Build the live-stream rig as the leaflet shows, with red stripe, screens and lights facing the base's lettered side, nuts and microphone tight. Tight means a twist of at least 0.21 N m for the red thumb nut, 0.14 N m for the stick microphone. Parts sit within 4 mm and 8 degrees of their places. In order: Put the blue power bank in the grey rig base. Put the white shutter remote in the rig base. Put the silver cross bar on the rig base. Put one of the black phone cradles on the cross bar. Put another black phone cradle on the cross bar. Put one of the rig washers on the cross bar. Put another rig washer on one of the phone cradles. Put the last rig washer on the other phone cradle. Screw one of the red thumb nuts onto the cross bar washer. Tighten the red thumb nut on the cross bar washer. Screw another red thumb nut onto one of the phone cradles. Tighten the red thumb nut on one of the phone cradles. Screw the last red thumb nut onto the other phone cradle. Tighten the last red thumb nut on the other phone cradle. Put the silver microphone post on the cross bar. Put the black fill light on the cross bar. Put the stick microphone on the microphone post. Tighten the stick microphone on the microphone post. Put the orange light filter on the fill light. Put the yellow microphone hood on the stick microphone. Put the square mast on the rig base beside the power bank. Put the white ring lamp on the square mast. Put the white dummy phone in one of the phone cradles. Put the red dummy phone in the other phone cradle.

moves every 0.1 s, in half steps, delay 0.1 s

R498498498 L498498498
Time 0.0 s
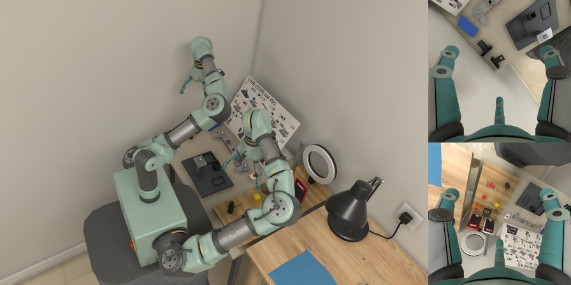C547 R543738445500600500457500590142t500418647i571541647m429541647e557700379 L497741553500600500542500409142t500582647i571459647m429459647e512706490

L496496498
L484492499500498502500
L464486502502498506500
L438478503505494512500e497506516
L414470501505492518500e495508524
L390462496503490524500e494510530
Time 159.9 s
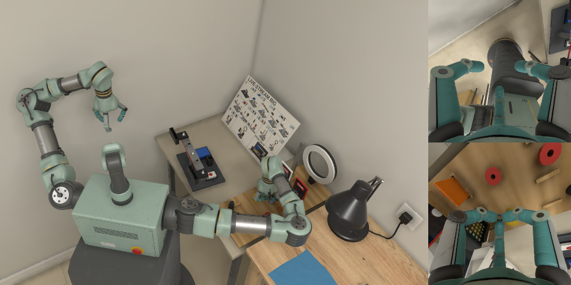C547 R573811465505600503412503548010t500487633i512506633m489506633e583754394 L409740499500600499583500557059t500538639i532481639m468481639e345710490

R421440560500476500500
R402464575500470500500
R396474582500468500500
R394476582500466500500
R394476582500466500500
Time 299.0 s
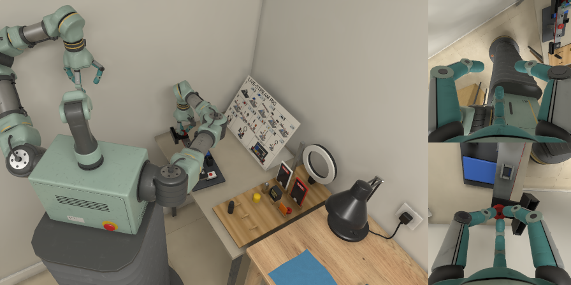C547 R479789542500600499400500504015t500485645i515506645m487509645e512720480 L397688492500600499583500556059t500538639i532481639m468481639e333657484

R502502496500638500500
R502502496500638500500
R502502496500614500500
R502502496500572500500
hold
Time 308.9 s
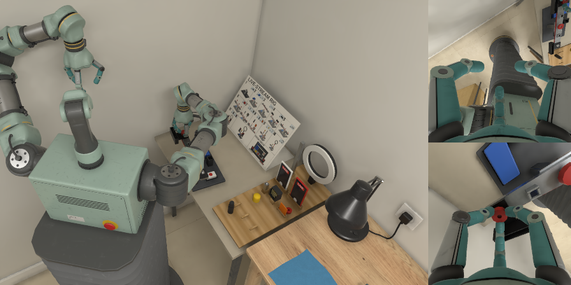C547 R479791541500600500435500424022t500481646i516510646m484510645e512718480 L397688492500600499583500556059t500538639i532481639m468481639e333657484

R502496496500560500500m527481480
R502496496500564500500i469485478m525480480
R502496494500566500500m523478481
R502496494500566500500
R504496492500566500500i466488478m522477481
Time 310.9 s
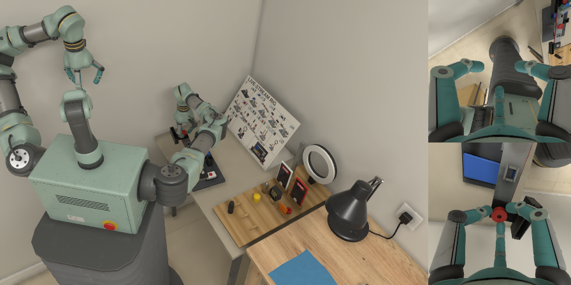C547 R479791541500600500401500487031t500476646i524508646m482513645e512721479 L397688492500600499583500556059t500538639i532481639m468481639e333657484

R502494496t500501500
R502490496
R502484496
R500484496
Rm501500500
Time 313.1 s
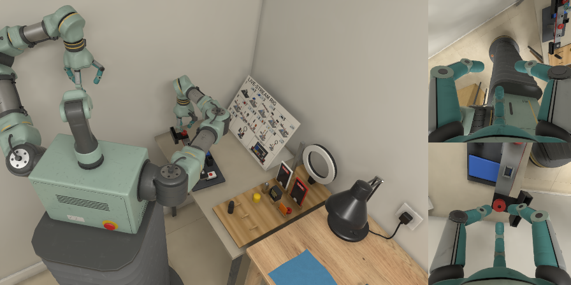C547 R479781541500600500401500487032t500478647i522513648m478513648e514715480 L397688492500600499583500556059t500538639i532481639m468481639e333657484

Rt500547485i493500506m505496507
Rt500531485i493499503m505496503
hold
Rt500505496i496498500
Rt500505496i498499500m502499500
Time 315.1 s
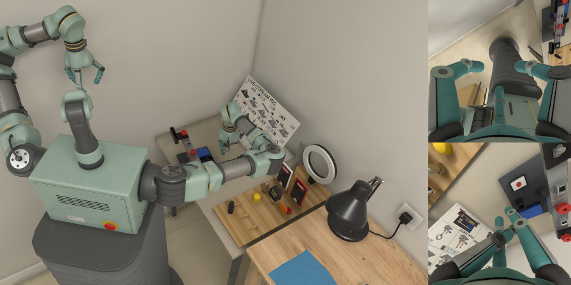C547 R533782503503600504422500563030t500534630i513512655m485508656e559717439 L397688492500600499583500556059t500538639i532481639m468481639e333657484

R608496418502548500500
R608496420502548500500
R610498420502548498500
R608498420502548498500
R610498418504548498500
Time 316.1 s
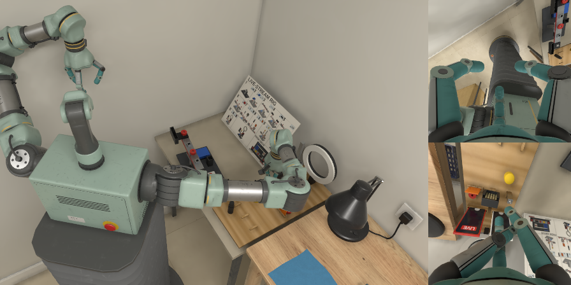C547 R580782470506600505481497598030t500534630i513512655m485508656e570708399 L397688491500600499583500556059t500538639i532481639m468481639e333657484

R594524429504548498500
R585542435504548500500
R569568446504548500500
R558588455504546500500
R542596466504538500500
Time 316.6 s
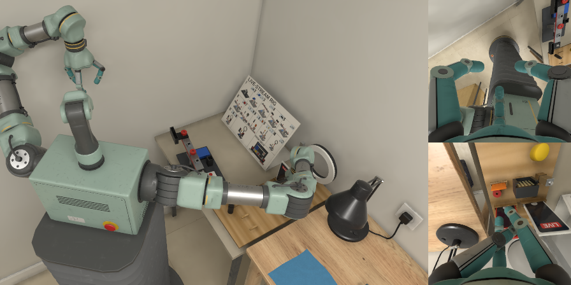C547 R599791456508600504517494598030t500534630i513512655m485508656e570706391 L397688492500600499583500556059t500538639i532481639m468481639e333657484

R531592474504530498500
R515574485504518498500
R506554492502510498500
R500530496
hold
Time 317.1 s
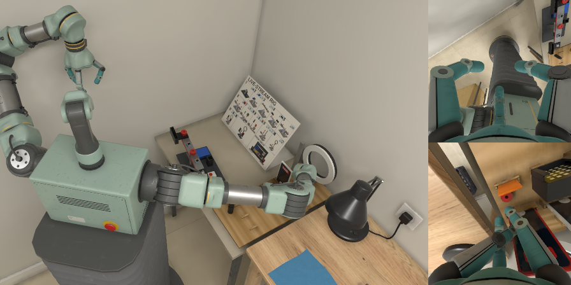C547 R604808452509599505534492594030t500534630i513512655m485508656e570712395 L398688492500600499583500556059t500538639i532481639m468481639e333657484

hold
hold
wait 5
R494496500
hold
hold
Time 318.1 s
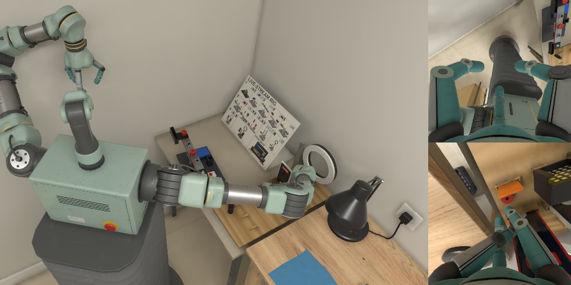C547 R604809452509599505534492594030t500534630i513512655m485508656e570713396 L397688492500600499583500556059t500538639i532481639m468481639e333657484

hold
R494512500
R492528500
R492538500
R494536500
R496530500
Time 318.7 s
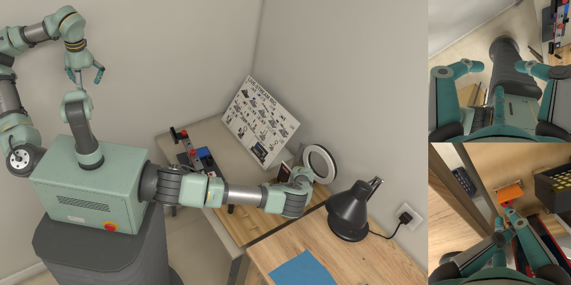C547 R603813453509599505534492594030t500534630i513512655m485508656e570716397 L397688492500600499583500556059t500538639i532481639m468481639e333657484

R496522500
R498512498
R498504496
R501500490
R507500482
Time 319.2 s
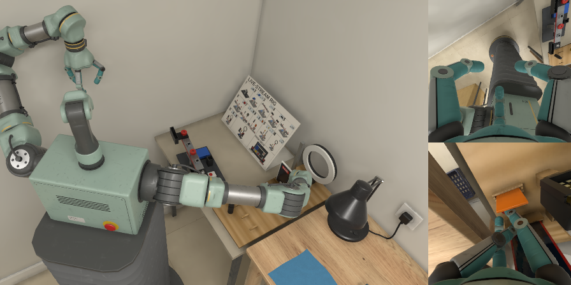C547 R603818453509599505534492594030t500534630i512512655m485508656e569719399 L397688492500600499583500556059t500538639i532481639m468481639e333657484

R511500477
R511500475500500500500
R505500482
Ri500498499
hold
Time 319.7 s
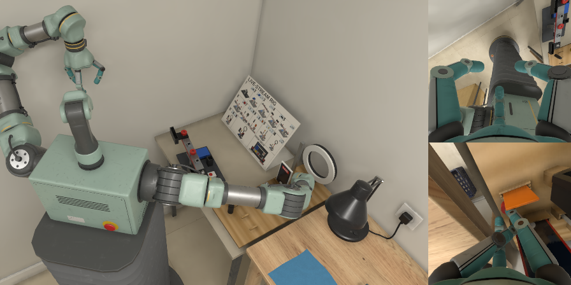C547 R605818450509599506534492594031t500534630i513514656m485508656e569718397 L397688492500600499583500556059t500538639i532481639m468481639e333657484

Ri500498500
R498498496i499497500
hold
R498488496i501498500
R498466496
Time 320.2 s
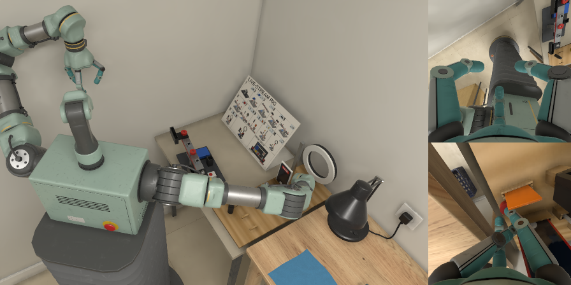C547 R605818449509599506534492594029t500534630i511512655m485508656e569718397 L397688492500600499583500556059t500538639i532481639m468481639e333657484

R498444498
R498428498i501501500
R498412498
R498392498
R498384498i500501500
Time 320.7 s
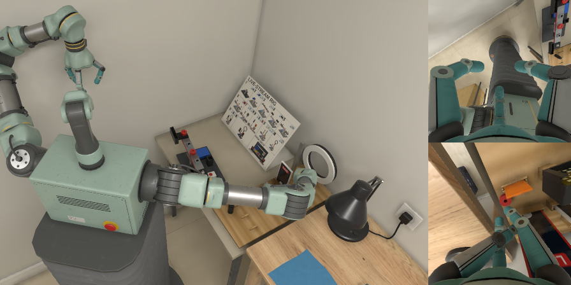C547 R605808449509599505534492594029t500534630i513511655m485508656e570711393 L398688492500600499583500556059t500538639i532481639m468481639e333657484

R498388498
R496404498
R498424498
R498448498
hold
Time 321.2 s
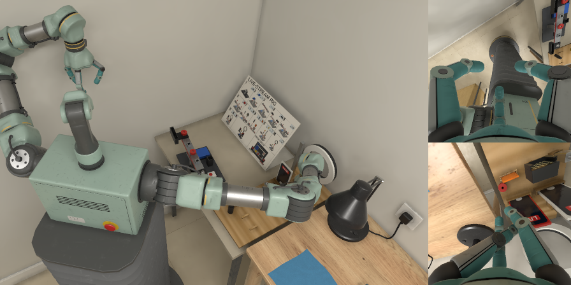C547 R605786449509599505534492594030t500534630i513512655m485508656e570702386 L397688492500600499583500556059t500538639i532481639m468481639e333657484

hold
hold
hold
Rt500494505i503502501m497502501
Rt500470519i518509502m483510501
Rt500438526i538519499m464521499
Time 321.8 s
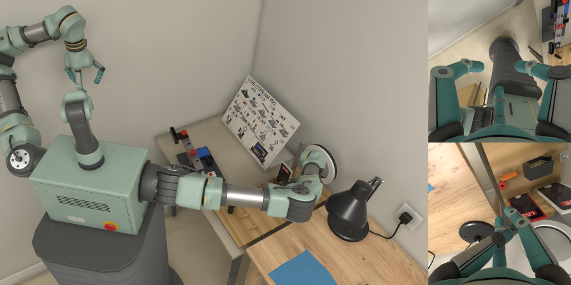C547 R605783449509599505534492594030t500533631i513512655m484508656e570701386 L398688492500600499583500556059t500538639i532481639m468481639e333657484

Rt500413517i544521495m456526494
Rt500415499i540520491m460524490
Ri527514491m474516491
Rt500473491
Rm494503497
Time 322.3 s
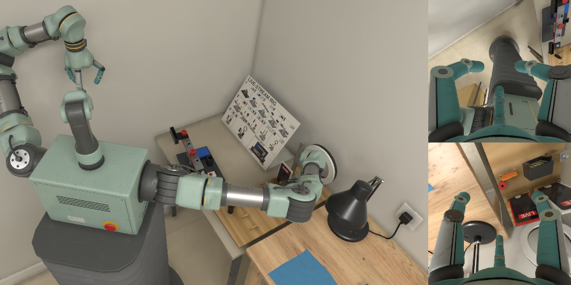C547 R605783449509599505534492594133t500427651i564538650m435538650e570701386 L397688492500600499583500556059t500538639i532481639m468481639e333657484

hold
R496482498500498500500t500508499i494496499m507496499
R496456498500494500500t500515500i490494500m510494500
R498442500500484500500i491494500m509495500
R498448500498472500500t500508499i491495499m509495499
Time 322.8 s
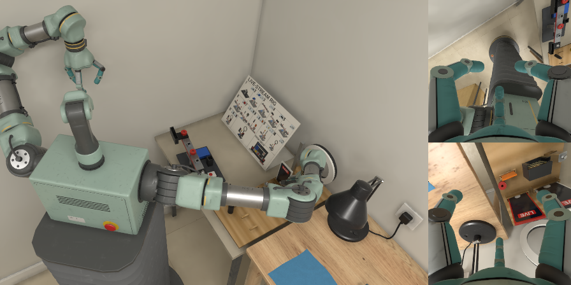C547 R605781449509599505533492594131t500427647i564537647m436537647e570701385 L398688492500600499583500556059t500538639i532481639m468481639e333657484

R496464500498462500500t500505500i491495500m509495500
R496478502496456500500t500504500i491495500m509495500
R496486502498454500500t500505500i490494500m510495500
R496490502498452500500t500507500i491494500m509495500
R496494500498452500500t500508500i490494500m509495500
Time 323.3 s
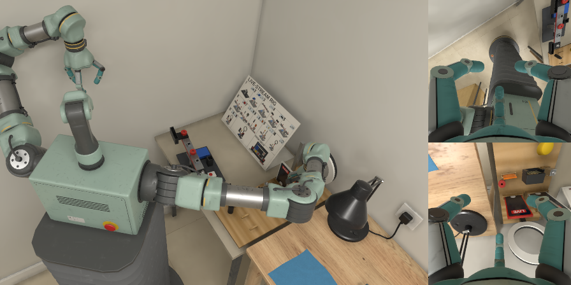C547 R605774450507600506507494600103t500437647i550529647m450529647e570699384 L397688492500600499583500556059t500538639i532481639m468481639e333657484

R496494500496452500500t500508500i490494500m510494500
R496494502496454500500t500508500i490494500m510494500
R496496502496454500500t500508500i489494500m510494500
R498496502498454500500t500508500i489494500m511494500
R498498502498454500500t500511500i490494500m511494500
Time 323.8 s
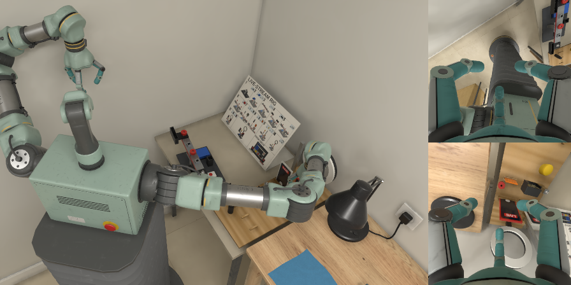C547 R604773451505600506472496596072t500450647i535520647m464521647e570700385 L397688492500600499583500556059t500538639i532481639m468481639e333657484

R496496502498454498500t500512500i495497500m505497500
R496496502498452498500t500512500i496498500m504497500
R496496502496452500500t500505500i498499499m502499499
R496496502496452500500t500506498i489494496m511493496
R496498502496454500500t500503500i499500500m501499500
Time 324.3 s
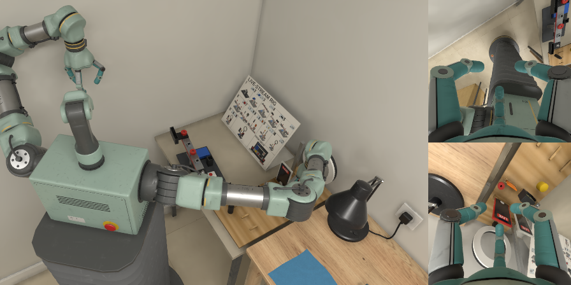C547 R604773451503600505441498581047t500466647i526515647m474515647e570701386 L397688492500600499583500556059t500538639i532481639m468481639e333657484

R496498502498454500500t500505499i495497499m505497499
R496498500498454500500t500512497i489493495m512494495
R496498500498454500500t500501500i501500500m499501500
R496498500498454500500i507504502m493504502
R496502502496454500500t500495502
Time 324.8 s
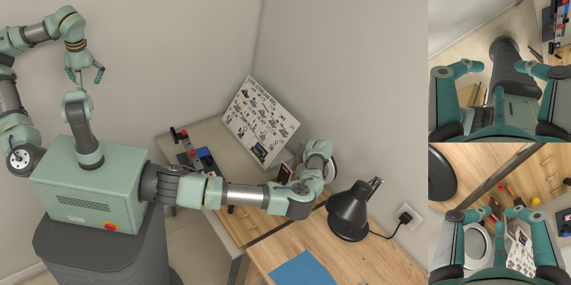C547 R604773452501600503417499556024t500476644i516509643m484509643e570702388 L397688492500600499583500556059t500538639i532481639m468481639e333657484

R496506502496452500500
R496514504496452498500
R496522502498454498500
R496536500498454500500
R496556500498458500500
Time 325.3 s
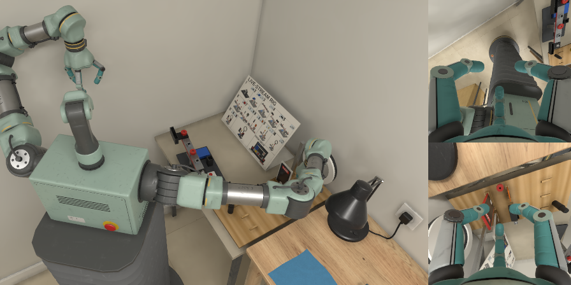C547 R604776453501600501403500525042t500471646i525514646m475515646e571704391 L397688492500600499583500556059t500538639i532481639m468481639e333657484

R496584500498464500500
R498608500498474500500e498540536
R498624500
R498620500
R498610498
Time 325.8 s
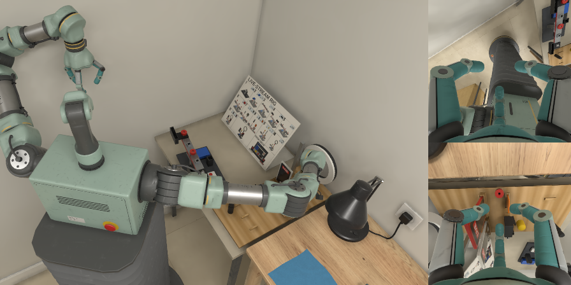C547 R604795453500600500400500500042t500471646i525514646m475515646e570711396 L397688492500600499583500556059t500538639i532481639m468481639e333657484

R498590496
R498568496
R496544496
hold
R496506498
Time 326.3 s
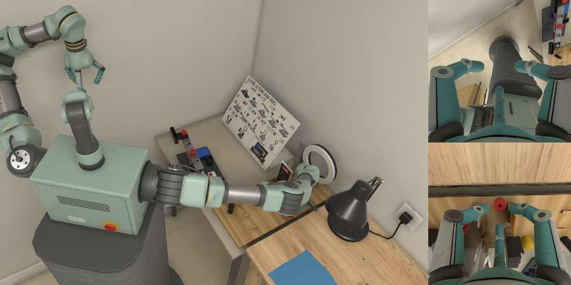C547 R604814453500600500400500500042t500471646i525514646m475515646e569720402 L397688492500600499583500556059t500538639i532481639m468481639e333657484

hold
hold
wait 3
R498512498
R498526496502498498500
R498538496
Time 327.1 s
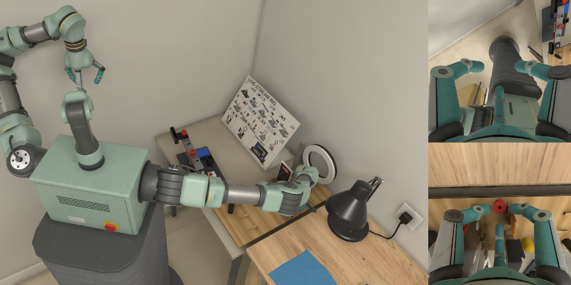C547 R604815453500600500400500500042t500471646i525514646m475515646e568721403 L397688492500600499583500556059t500538639i532481639m468481639e333657484

R498536494
R498524496
hold
hold
hold
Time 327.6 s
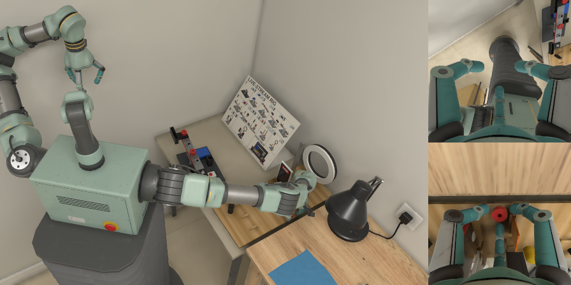C547 R604822453500600500400500499042t500471646i525514646m475515646e567726405 L398688492500600499583500556059t500538639i532481639m468481639e333657484

Rt500503500i497498500m503498500
Rt500511500i491495500m509495500
Rt500506498i492496497m508495497
Rt500501500i498499500m502499500
Rt500501500i499499500m501499500
Rt500512496i487492494m514492494
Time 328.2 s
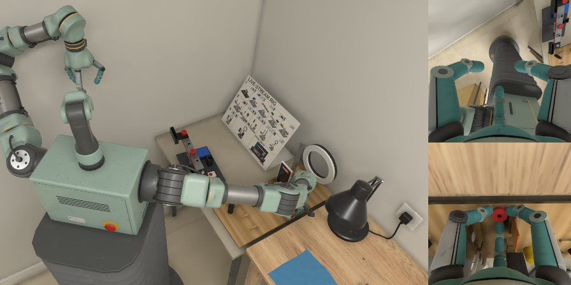C547 R604822453501600500400501499028t500477645i518511645m481511645e567726405 L397688492500600499583500556059t500538639i532481639m468481639e333657484

Rt500522490i475486485m525486485
Rt500524487i471483479m529483479
Ri473484481m527484481
Rt500522488i475484483m526485482
Ri476485483m525485483
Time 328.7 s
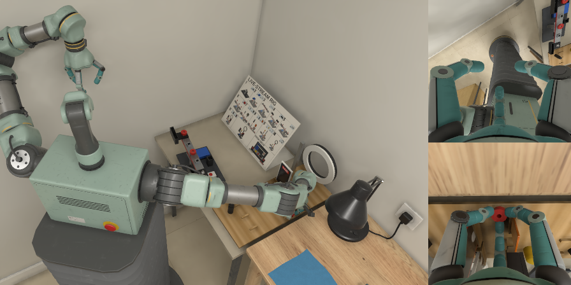C547 R604822453501600500400501499022t500480645i515510645m484509645e567726405 L397688492500600499583500556059t500538639i532481639m468481639e333657484

Rt500521489i477485484m524485484
hold
hold
R498468498t500520489m524486484
R498438498
R498400498i478484485
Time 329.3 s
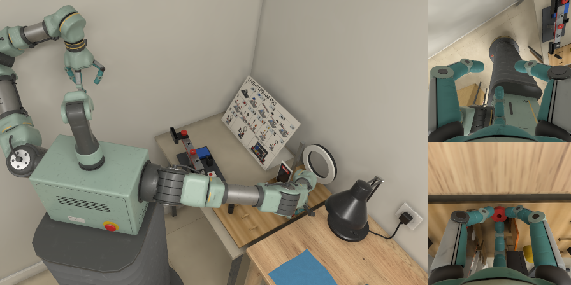C547 R604820453501600500400501499022t500480645i515510645m484509645e567725404 L398688492500600499583500556059t500538639i532481639m468481639e333657484

R496378498
R496362498
R498358498
R498356498
R498358498
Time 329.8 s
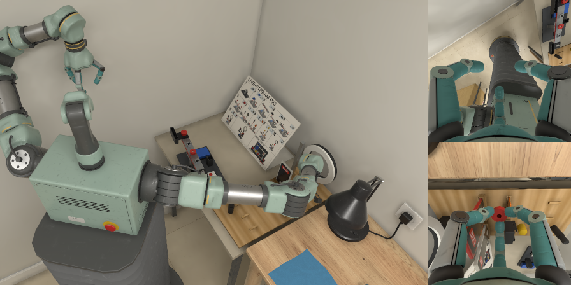C547 R604794453501600500400501499022t500480645i516510645m484510645e570711396 L397688491500600499583500556059t500538639i532481639m468481639e333657484

R498358498
R496358498
R496356498t500521489i477484484m523485484
R496356498
R498356496
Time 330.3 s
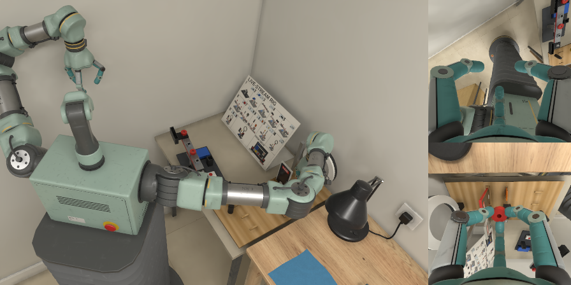C547 R604765453501600501400501499022t500480645i516510645m484510645e571703390 L397688492500600499583500556059t500538639i532481639m468481639e333657484

R496360498
R486376501500494502500
R474398505500486502500
R456442510498472502500
R443480515498462500500
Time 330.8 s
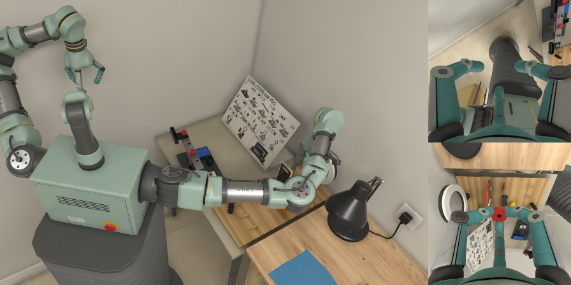C547 R602738454500600501400500494022t500480645i516509645m484509645e571701392 L397688492500600499583500556059t500538639i532481639m468481639e333657484

R433510516498456500500
R429522516500454500500
R429526518500452500500
R429526518500452500500i478484485m522484485
R429526520500452500500
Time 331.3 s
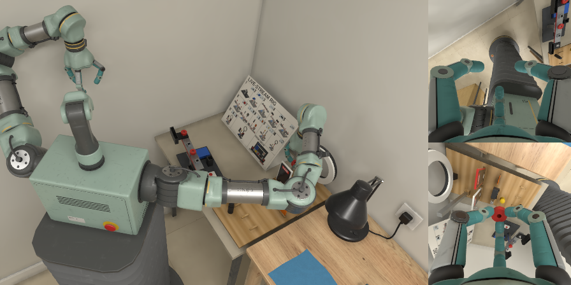C547 R588741458501600500407501463022t500480645i516509645m484509645e571700392 L397688492500600499583500556059t500538639i532481639m468481639e333657484

R427524518500452502500
R427524518500452502500
R429524518500452502500
R429524518502452500500
R429524518502452500500
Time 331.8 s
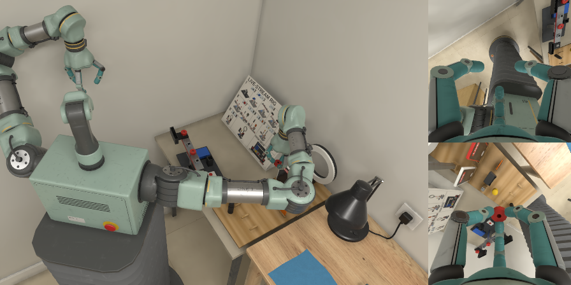C547 R574747462500600500426500433022t500480645i516509645m484509645e571702392 L397688492500600499583500556059t500538639i532481639m468481639e333657484

R429524518500452500500
R429524520500452502500
R429524520500452502500
R429524520500452500500e500514536
R429524518500452500500e498512538
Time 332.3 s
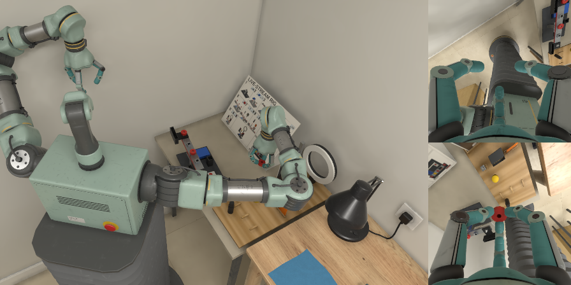C547 R559753467500600500454500411022t500480645i516509645m484509645e571704397 L397688492500600499583500556059t500538639i532481639m468481639e333657484

R429524518502452500500
R429524518502452502500i479483485
R429524518500452500500
R429524518500452500500
R431524520500452500500
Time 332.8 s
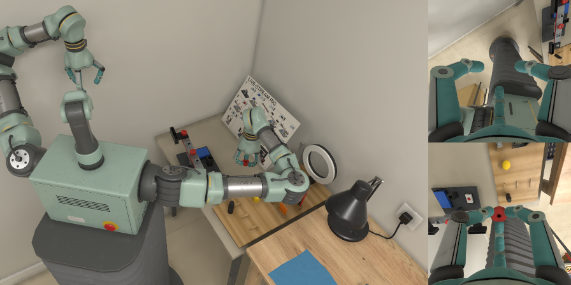C547 R544759471500600500488500401022t500480645i516509645m484509645e570707404 L397688492500600499583500556059t500538639i532481639m468481639e333657484

R431524520500452500500
R429524520500452500500
R429524520502452500500
R429524518502452502500
R429524518500452502500
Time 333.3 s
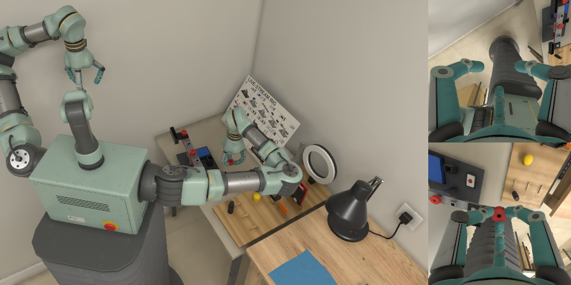C547 R530764476500600501524501403022t500480645i516509645m484509645e568712415 L397688492500600499583500556059t500538639i532481639m468481639e333657484

R429524518500452500500
R429524518500452500500
R429524518502452500500
R431526518500452500500
R431528518500452500500
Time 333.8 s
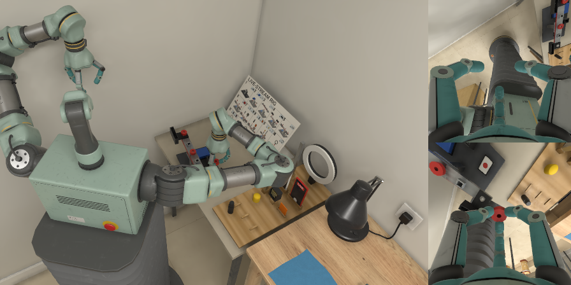C547 R515770480499600500557501418022t500480645i516509645m484509645e564717427 L397688492500600499583500556059t500538639i532481639m468481639e333657484

R437536517500456500500
R447544513502464500500
R466548508502478500500
R484544503
R494530498500496500500
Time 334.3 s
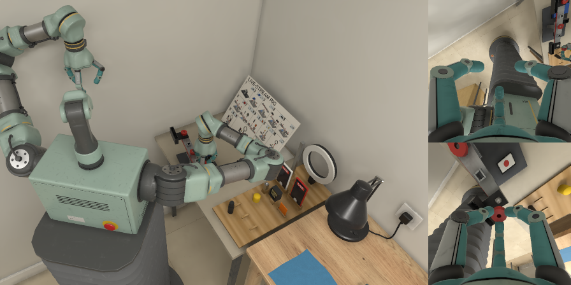C547 R504779483500600500576501435022t500480645i516509645m484509645e558722437 L397688492500600499583500556059t500538639i532481639m468481639e333657484

hold
hold
hold
hold
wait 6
R500498498
